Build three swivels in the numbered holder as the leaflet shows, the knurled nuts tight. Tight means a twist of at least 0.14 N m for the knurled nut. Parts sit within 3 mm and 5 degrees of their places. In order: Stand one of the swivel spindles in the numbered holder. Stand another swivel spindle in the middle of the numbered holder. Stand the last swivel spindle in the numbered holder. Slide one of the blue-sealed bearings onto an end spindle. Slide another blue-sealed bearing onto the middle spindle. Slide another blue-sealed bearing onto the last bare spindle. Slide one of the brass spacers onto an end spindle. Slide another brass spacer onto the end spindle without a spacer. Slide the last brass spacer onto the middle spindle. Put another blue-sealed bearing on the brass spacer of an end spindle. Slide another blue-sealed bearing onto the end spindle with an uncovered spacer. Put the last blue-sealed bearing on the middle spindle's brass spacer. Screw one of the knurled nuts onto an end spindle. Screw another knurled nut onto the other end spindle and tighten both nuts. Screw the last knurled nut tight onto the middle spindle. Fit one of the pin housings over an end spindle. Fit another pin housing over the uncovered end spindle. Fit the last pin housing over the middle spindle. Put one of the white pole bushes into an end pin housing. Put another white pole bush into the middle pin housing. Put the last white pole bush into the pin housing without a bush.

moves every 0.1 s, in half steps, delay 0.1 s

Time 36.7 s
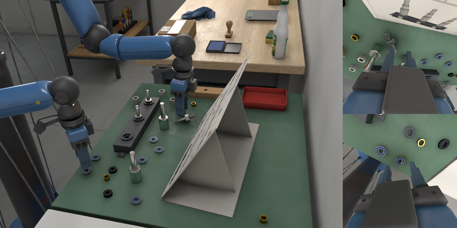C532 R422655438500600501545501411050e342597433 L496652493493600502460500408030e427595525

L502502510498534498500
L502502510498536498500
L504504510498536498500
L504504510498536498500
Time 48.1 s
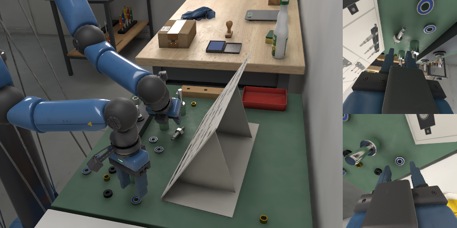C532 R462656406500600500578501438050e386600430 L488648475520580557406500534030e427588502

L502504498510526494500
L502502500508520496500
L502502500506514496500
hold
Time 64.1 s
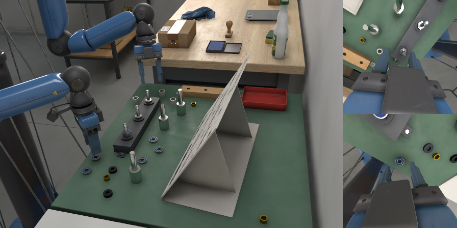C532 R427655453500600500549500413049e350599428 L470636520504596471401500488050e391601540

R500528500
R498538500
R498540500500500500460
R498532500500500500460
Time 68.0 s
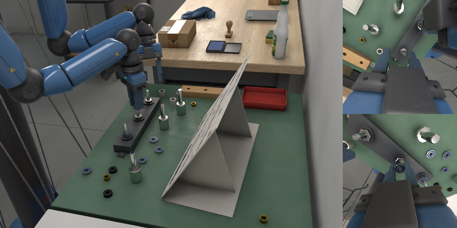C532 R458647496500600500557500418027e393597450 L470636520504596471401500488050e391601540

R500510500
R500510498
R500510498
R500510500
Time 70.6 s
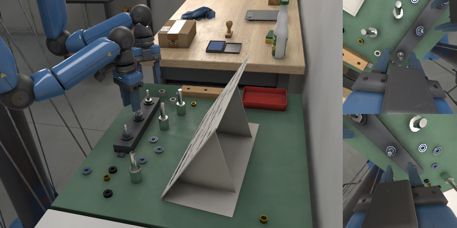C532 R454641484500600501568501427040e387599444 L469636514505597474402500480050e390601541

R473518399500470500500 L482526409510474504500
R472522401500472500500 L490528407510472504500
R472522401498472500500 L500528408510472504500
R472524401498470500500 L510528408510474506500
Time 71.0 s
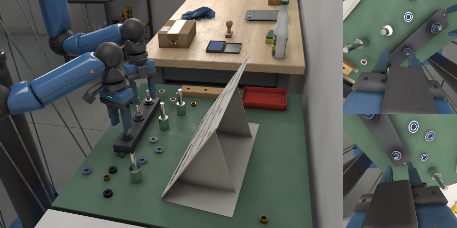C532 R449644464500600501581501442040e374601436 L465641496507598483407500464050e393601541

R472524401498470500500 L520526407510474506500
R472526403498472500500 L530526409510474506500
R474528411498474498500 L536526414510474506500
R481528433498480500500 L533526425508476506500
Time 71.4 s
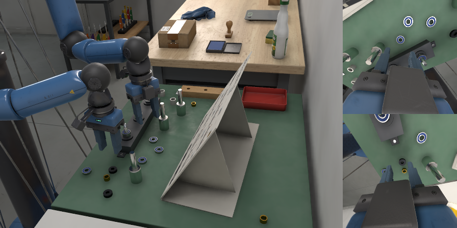C532 R442650440500600501593501464040e363601434 L469648473505600494417500444050e407600530

R490524458498486500500 L529526439506480506500
R495514480 L520524459504486504500
R498504494498498500500 L511520476502490502500
L504510492
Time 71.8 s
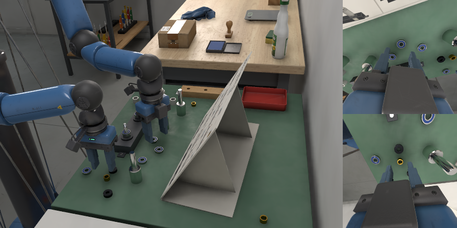C532 R439655429500600500597500475040e359600436 L475654460501600500427500432050e419596517

L500502498
hold
hold
L500512500
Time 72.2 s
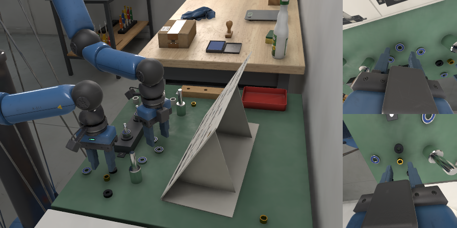C532 R439655429500600500597500475040e359600436 L476656459500600500429500430050e420595516

L500528500
L500538500
L500540500500500500460
L500532502500500500460
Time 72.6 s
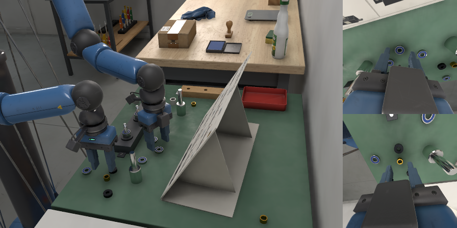C532 R439655429500600500597500475040e359600436 L476660458500600500428500430050e420595515

L500520500500500500460
L500510500
hold
L498500502500500500461
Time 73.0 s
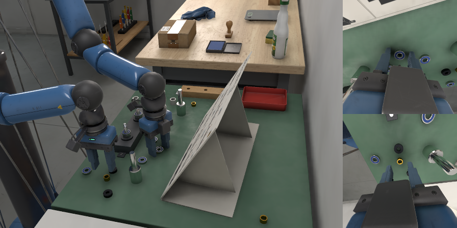C532 R439655429500600500597500475040e359600436 L476666458500600500428500430039e421594515

hold
L500498500
hold
hold
hold
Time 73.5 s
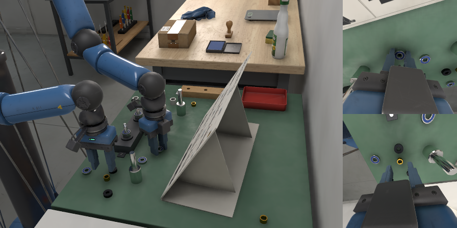C532 R439655429500600500597500475040e359600436 L476666459500600500428500430027e421594515

L500482502
L498462504
L491442514
L485432527500502500500
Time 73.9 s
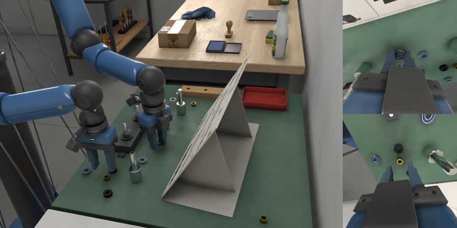C532 R439655429500600500597500475040e359600436 L476660459500600500428500430027e420595516

L474436549
L463446566
L458462580500502502500
L458474590
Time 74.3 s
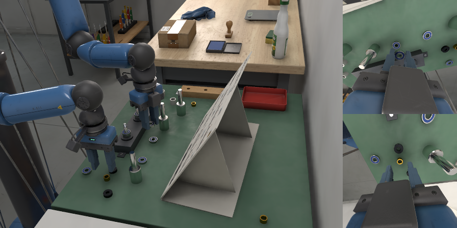C532 R439655429500600500597500475040e359600436 L469647471501600499428500431027e413598524

L464478596502502500500
L471480601502502500500
L485480601
L497480602502502500500
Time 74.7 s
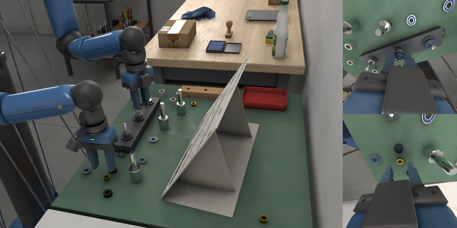C532 R439655429500600500597500475040e359600436 L462642492500600499427500432027e400601537

L507482602
L513488601502502500500
L514502589
L511514571502502500500
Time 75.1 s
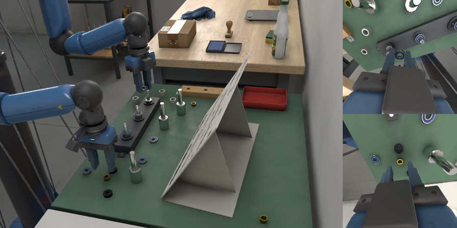C532 R439655429500600500597500475040e359600436 L464639514500600499426499433027e392601541

L508522542
L505524520
L502516508
hold
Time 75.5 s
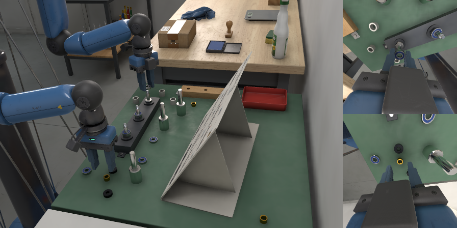C532 R439655429500600500597500475040e359600436 L465643522500600500425500434027e390601541

hold
L500500500
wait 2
L500502500
L500506500
L500510500
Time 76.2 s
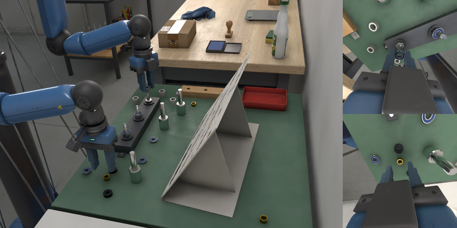C532 R439655429500600500597500475040e359600436 L465644522500600500425500434027e389601541

L500510500
L500510500
L500508500
L500508500
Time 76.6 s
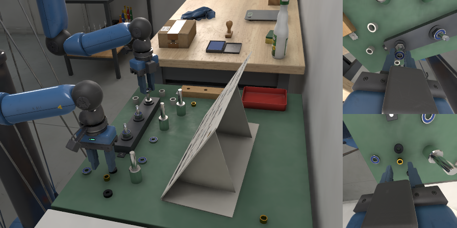C532 R439655429500600500597500475040e359600436 L465646522500600500425500434027e389601541

L500510500
L498510500
L498510500
L500508500
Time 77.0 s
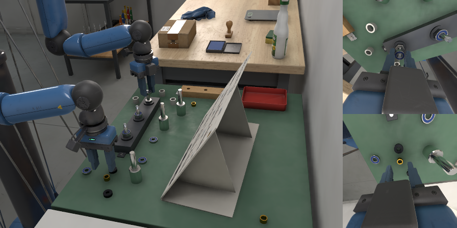C532 R439655429500600500597500475040e359600436 L465648522500600500425500434027e389601542

L500508500
L500510500
L500510500
L500510500
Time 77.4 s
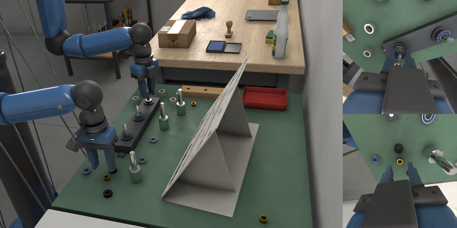C532 R439655429500600500597500475040e359600436 L465651522500600500425500434027e388601542

L500508500
L500508500
L500510500
L500510500500500500510
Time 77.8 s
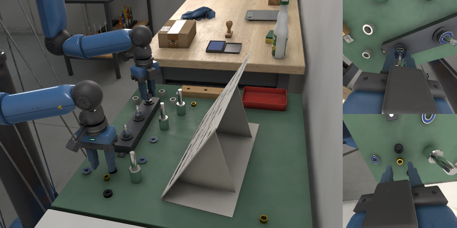C532 R439655429500600500597500475040e359600436 L465653522500600500425500434027e388601542

L500510500
L500506500
L500502500
hold
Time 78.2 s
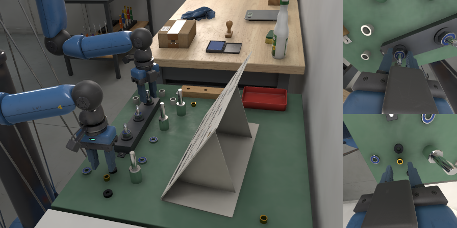C532 R439655429500600500597500475040e359600436 L465655522500600500425500434037e388601542

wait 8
L500482502500500500503
L500464502
L504450500498504498500
R500502500 L512446499498508498500
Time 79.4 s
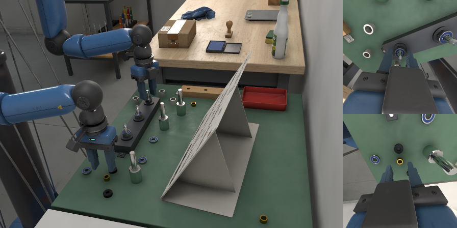C532 R439655429500600500597500475040e359600436 L465651522500600500425500434037e388601542

R500514500 L530456501498512498500
R500528502 L550476502496516498500
R500538502 L574498503494522498500
R502542500502500500460 L594514504494528496500
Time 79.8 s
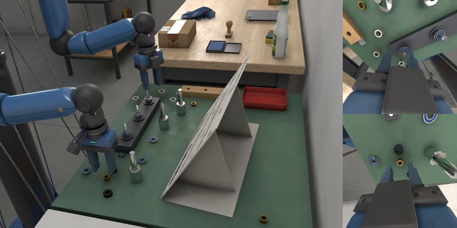C532 R439657429500600500597500475040e359600436 L470642522502600498421500439040e394601540

R502534500 L600526505492530494500
R500520500 L598532504492530494500
R498508500 L594534504492530496500
R498502500 L586534504492528496500
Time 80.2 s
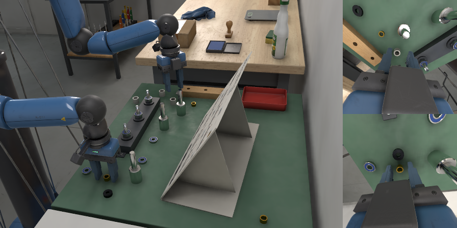C532 R439666429500600501597500475035e360601436 L493647523504600491408500460040e412600538

L562532503492522496500
L536526502496514498500
L516516499
L504504500500502498500
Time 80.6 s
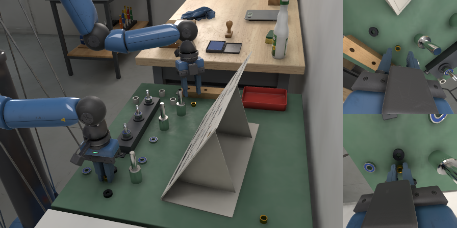C532 R439666429500600501597500475017e359600436 L507654524503599486403499476040e425597538

L498500500
hold
hold
hold
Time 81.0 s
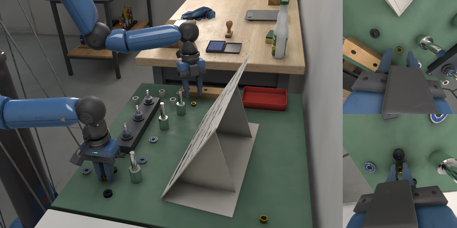C532 R439666429500600501597500475017e359600436 L507655524504599486403500477040e425596538

hold
L500502500
hold
hold
hold
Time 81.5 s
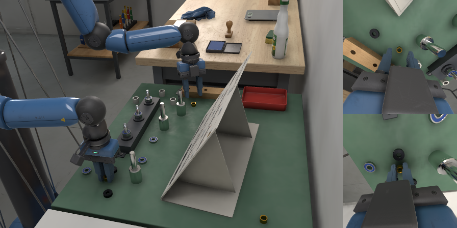C532 R439666429500600501597500475017e359600436 L507655524504599486403500477040e425597538

R502482504
R504464510500502500500
R507450528500504500500
R514442551500506500500
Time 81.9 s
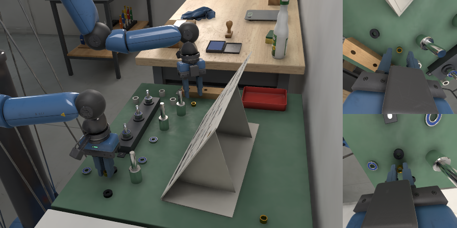C532 R439661431500600500597500474017e359600436 L507655524504599486403500477040e425597538

R521444573500506500500
R524450587500506502500
R528456595502506502500
R528464597502506500500
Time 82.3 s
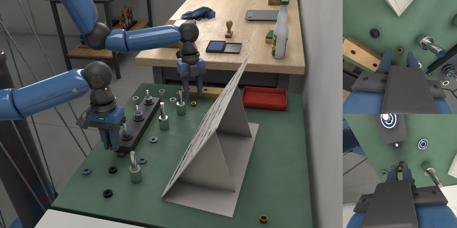C532 R444649448500600499595500469017e365601434 L507655524504599486403500477040e425597538

R526472589502506500500
R523478577502506500500
R515490557
R510500537500502500500
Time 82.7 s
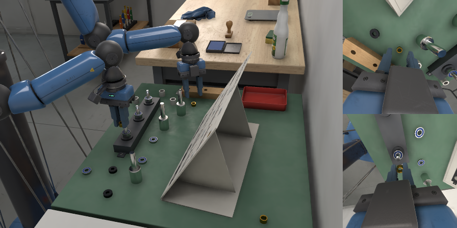C532 R449643466500600500594500465017e376601437 L507655524504599486403500477040e425597538

R505502518
hold
R500500500502500500500
hold
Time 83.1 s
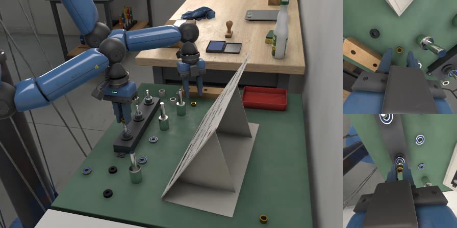C532 R450644469500600500594500465017e378601438 L507655524504599486403500477040e425597538

hold
hold
R500504500
R498508500
R498510498
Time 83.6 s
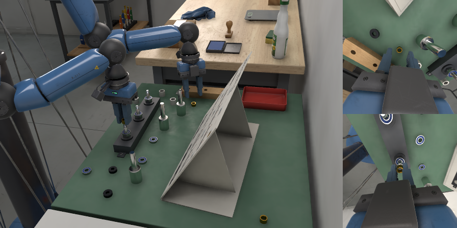C532 R450644469500600500594500465017e378601438 L507655524504599486403500477040e425597538

R500510498
R500510500
R500510502
R500510500
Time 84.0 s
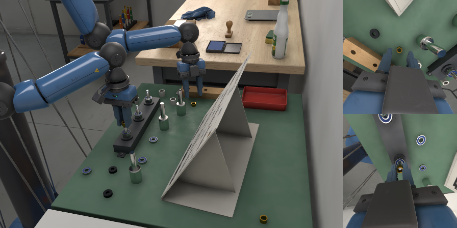C532 R450647469500600500594500465017e378601438 L507655524504599486403500477040e425597538

R500510500
R500508500
R500508500
R500510500
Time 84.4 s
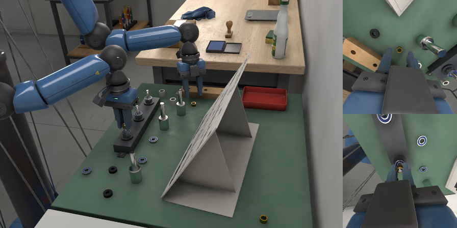C532 R450649469500600500594500465017e378601438 L507655524504599486403500477040e425597538

R498510500
R498510500
R500510500500500500510
R500510500
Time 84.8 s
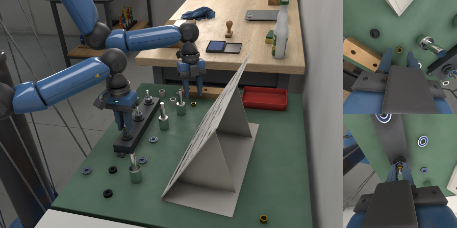C532 R450651469500600500594500465017e377601438 L507655524504599486403500477040e425597538

R500508500
R500506500
hold
hold
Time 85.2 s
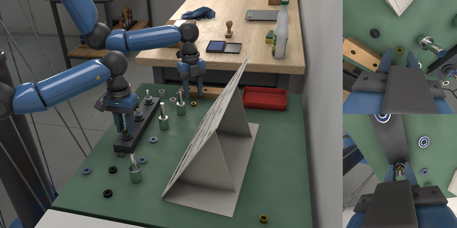C532 R450653469500600500594500465027e377601438 L507655524504599486403500477040e425597538

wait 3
R498478500500500500513
R500458498
R512450495502504498500
R529448489504506498500
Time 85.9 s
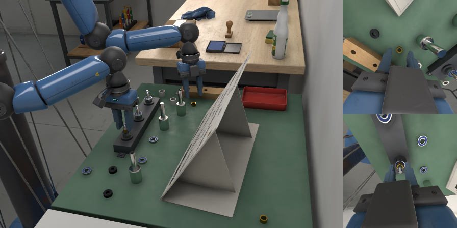C532 R450650469500600500594500465027e377601438 L507655524504599486403500477040e425597538

R553444478506510498500
R573442469508512496500
R584442466510512496500
R586444464510514496500
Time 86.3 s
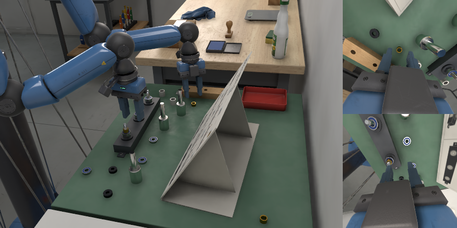C532 R461636465503600505591500458040e386600439 L507655524504599486403500477040e425597538

R586444464508514494500
R586444464508512494500
R586444464508512494500
R586444462508514492500
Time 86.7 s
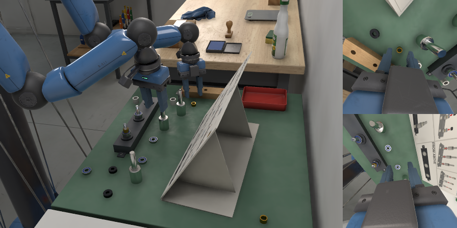C532 R480624457507599512586501449040e403595439 L507655524504599486403500477040e425597538

R584444458508514492500
R580444454508514492500
R576442447508514492500
R573442443508514492500
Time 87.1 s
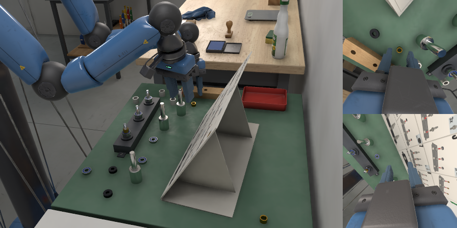C532 R497613449512598517581500442040e419588436 L507655524504599486403500477040e425597538

R567442437508514492500
R563442433508512492500
R557442429508512492500
R553442424506514492500
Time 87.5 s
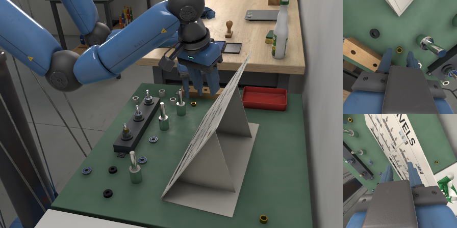C532 R514599434520595523574500433040e431578428 L507655524504599486403500477040e425597538

R548444420506514490500
R544444418506514490500
R544444418506514490500
R544448418506512492500 L500500500
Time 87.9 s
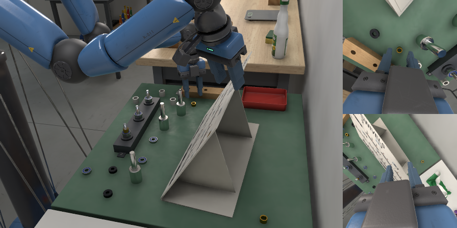C532 R525586416528592525567500426040e439568418 L507655524504599486403500477040e425597538

R542462422506512492500 L500512500
R539480428506512492500 L500526500
R535508436504510492500 L498536500
R530534445502510492500 L500540502500500500460
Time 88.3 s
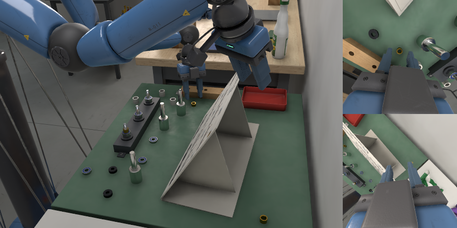C532 R535578399536589527560501420040e444557408 L507658524504599486403500477040e426596538

R524564457504512492500 L500532502
R519586469504512490500 L500520500
R513600479504512490500
R507600488504512490500
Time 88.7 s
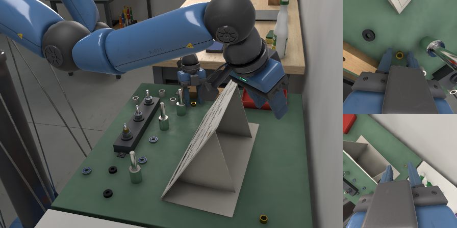C532 R540591389543586527553500415040e443556404 L507665524503599486403500477040e426596538

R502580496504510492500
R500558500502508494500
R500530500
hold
